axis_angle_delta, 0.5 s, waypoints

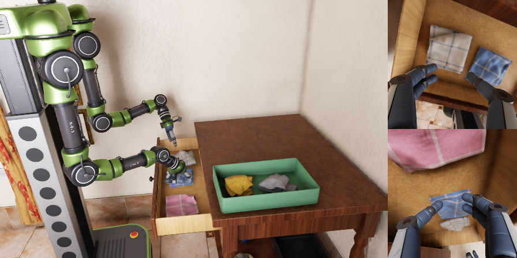R 435 20 683, 4 43 -90, -98 20 5, 36, tips 0 -27 146, 12 26 146, -12 26 146. L 443 291 760, 19 -2 -98, 13 -99 4, 55, tips 0 36 145, 12 -36 146, -12 -36 146. Base. Camera 363 -1187 1542, 12 89 -43, 99 -16 -5

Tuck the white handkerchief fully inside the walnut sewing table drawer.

right gripper: 3.6; thumb: 0.0 0.0 0.0; index: 0.0 0.0 0.0; middle: 0.0 0.0 0.0
left position: 1.0 1.8 -1.4; rotation: -0.20 0.06 0.98 30.6; gripper: 6.0; thumb: 0.0 0.3 0.1; index: 0.0 -0.2 0.0; middle: 0.0 -0.2 0.0
